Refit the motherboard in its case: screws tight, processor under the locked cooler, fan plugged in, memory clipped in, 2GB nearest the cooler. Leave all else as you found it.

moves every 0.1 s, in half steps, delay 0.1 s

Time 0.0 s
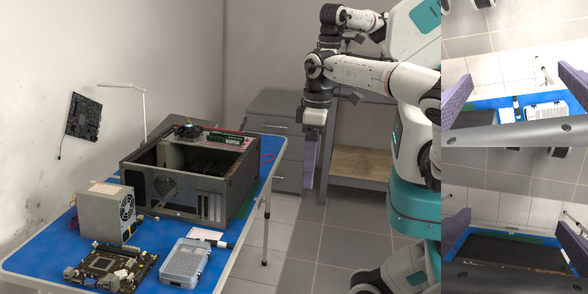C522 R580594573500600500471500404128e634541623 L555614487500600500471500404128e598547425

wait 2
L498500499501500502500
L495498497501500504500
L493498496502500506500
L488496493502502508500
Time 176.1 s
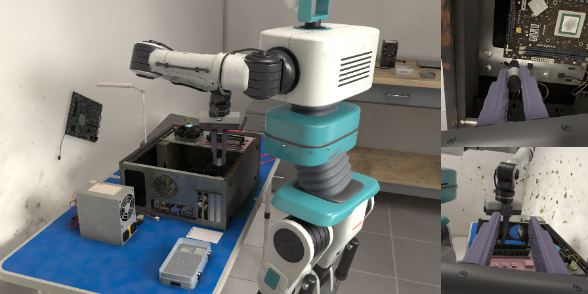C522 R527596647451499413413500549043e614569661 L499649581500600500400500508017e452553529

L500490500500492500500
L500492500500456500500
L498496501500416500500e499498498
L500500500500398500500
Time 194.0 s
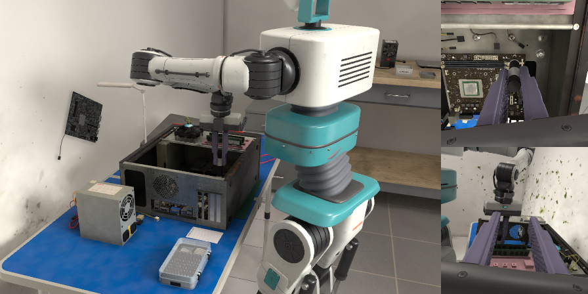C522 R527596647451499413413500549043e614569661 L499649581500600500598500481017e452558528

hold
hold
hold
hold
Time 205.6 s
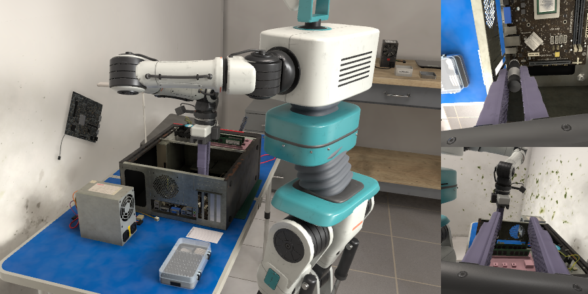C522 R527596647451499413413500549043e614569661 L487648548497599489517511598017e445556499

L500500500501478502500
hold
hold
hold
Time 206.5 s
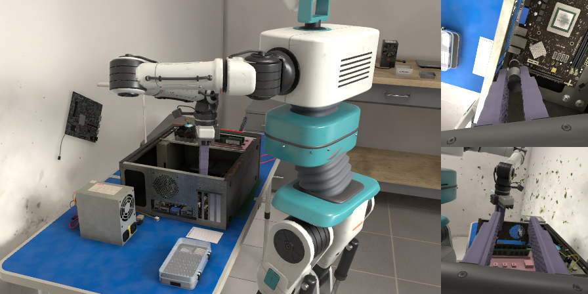C522 R527596647451499413413500549043e614569661 L487648548497599489489510599017e445557499

hold
hold
hold
hold
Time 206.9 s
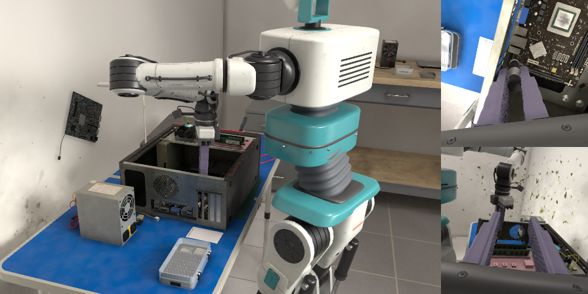C522 R527596647451499413413500549043e614569661 L487648548497599489489510599017e445557499

hold
L500502500500508500500
L500502500499544496500
L500502500497584490500
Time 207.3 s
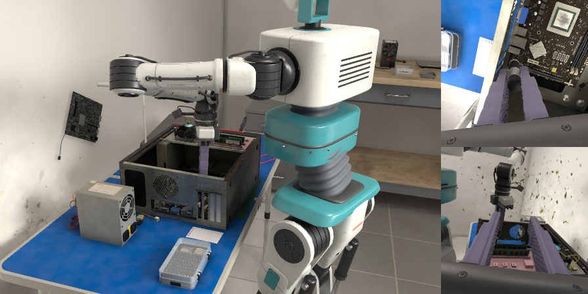C522 R527596647451499413413500549043e614569661 L487649548496599489491510599017e445557499

L500502500497602489500e500486508
L500502500497604489500
L501502502497604489500
L501502502497604489500e500488508
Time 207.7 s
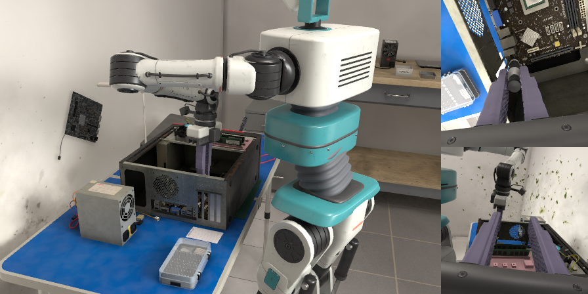C522 R527596647451499413413500549043e614569661 L487649548497599489558511580017e445555500

L499502498498606488500
L499502498498606488500
L501502502497604489500e501486510
L500502500497604489500
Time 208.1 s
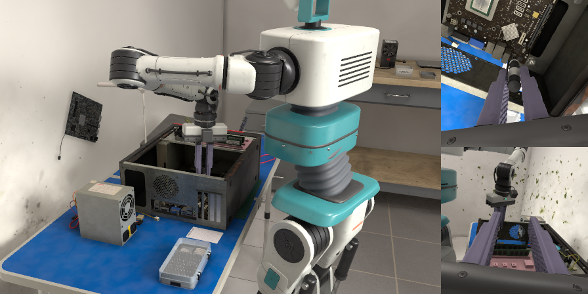C522 R527596647451499413413500549043e614569661 L487649548497599489599505514017e445552501

L500502500497604489500
L501502502497604489500e500486508
L501502502497606489500
L500502500497606489500
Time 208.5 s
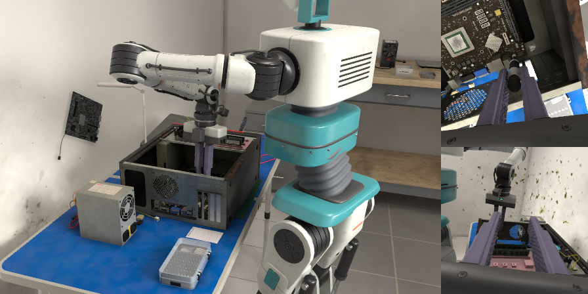C522 R527596647451499413413500549043e614569661 L487649548496599489579496439017e446549504

L499502498498604488500e504486505
L498502499498596488500
L501502502498560494500
L501502502499522498500
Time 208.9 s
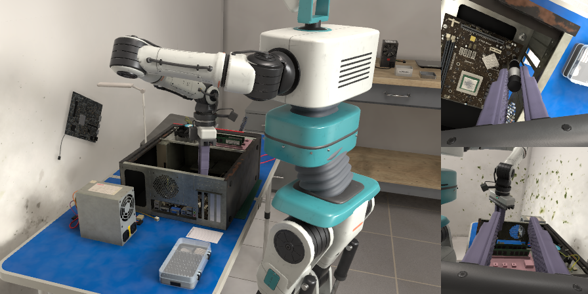C522 R527596647451499413413500549043e614570661 L486649548497599489513490401017e446546504

hold
hold
hold
hold
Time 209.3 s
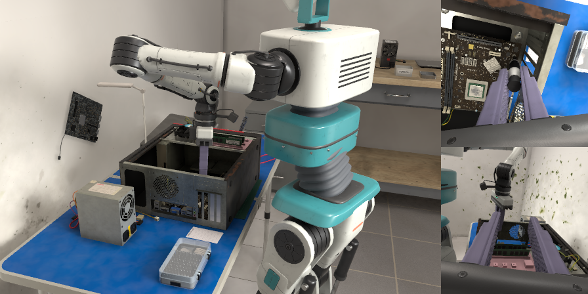C522 R527596647451499413413500549043e614570661 L487649548496599489503489401017e446546505

hold
hold
L500496500
L502492501501492502500
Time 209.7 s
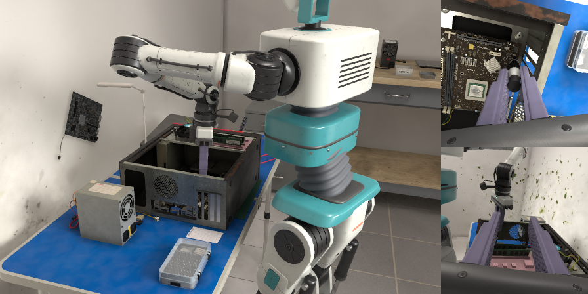C522 R527596647451499413413500549043e614570661 L487649548496599489503489401017e446546505

L502492501502456506500
L501496502503416510500
L498500501503398510500e498508492
L498500501503396511500
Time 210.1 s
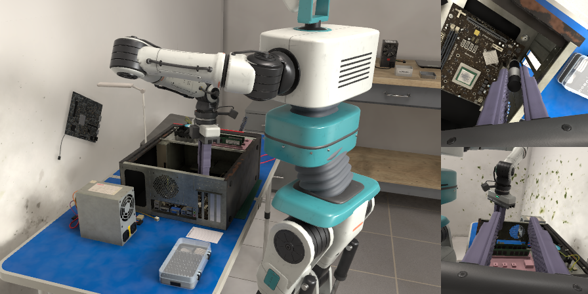C522 R527596647451499413413500549043e614570661 L487647548496599489545492411017e446547504

L498500501503396511500
L499500498505396511500
L499500498505396511500e500506492
L502500499503396511500
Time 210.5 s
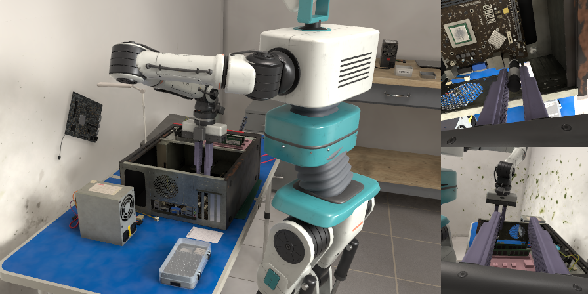C522 R527596647451499413413500549043e614569661 L486648548497599490595500470017e445550502

L500500500503394511500
L500500500503394511500
L500498500503396511500e499506498
L500500500503396511500
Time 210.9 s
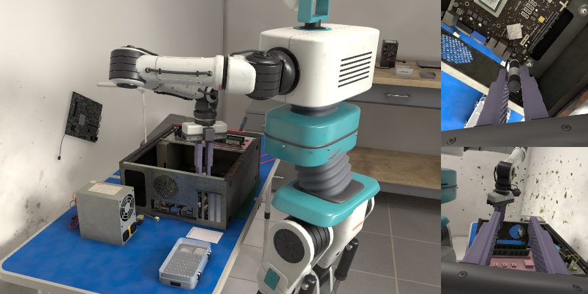C522 R527596647451499413413500549043e614569661 L487648548497599489587508548017e445552501

L501500502503396511500
L500500500503396511500e502512499
L500500500503396511500
L500500500503402510500
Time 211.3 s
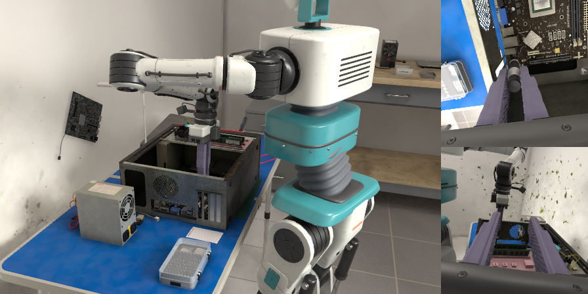C522 R527596647451499413413500549043e614569661 L487648548496599490526511596017e445554500

L500500500502440506500
L498500499501480502500
hold
hold
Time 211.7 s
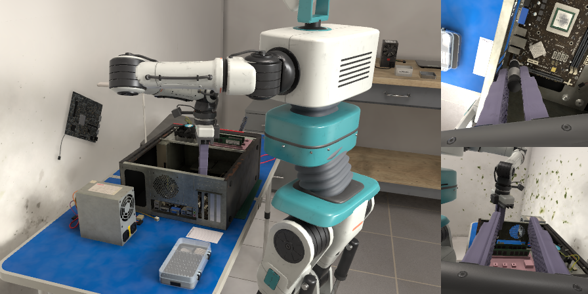C522 R527596647451499413413500549043e614569661 L486648548497599490490510599017e445556499

L501500502
L502502501
L502504499
L499506498
hold
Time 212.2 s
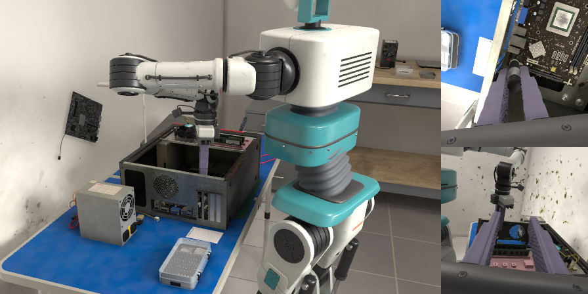C522 R527596647451499413413500549043e614569661 L487648548497599490490510599017e445556499

hold
hold
hold
hold
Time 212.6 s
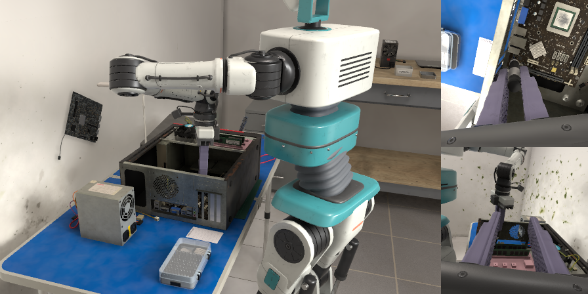C522 R527596647451499413413500549043e614569661 L486648548497599490490510599017e445557499

hold
hold
L500502500
L502502499500506500500
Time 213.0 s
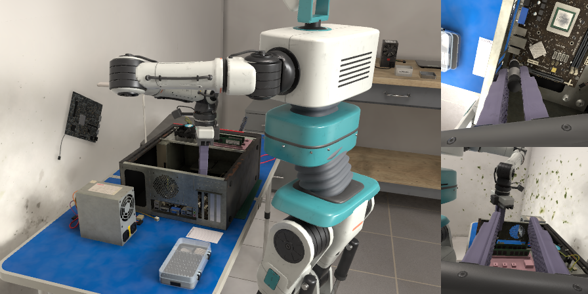C522 R527596647451499413413500549043e614569661 L486648548497599490490510599017e445557499

L502502499499544496500e501490510
L500502500497584490500
L501502502495600489500
L500502500497604489500e500486508
